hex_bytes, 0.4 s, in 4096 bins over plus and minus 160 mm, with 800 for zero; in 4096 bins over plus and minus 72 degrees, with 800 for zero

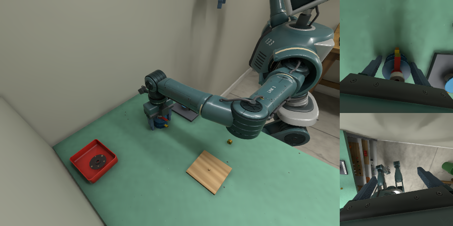R 265 185 1001, 0 100 0, 39 0 92, 110. L -57 509 464, 0 100 0, 79 0 61, 76. Base. Camera 521, -2 70 71, 100 3 0

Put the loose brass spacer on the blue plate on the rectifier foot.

8008008008008008000008017FF6AD8008008004DF800800800
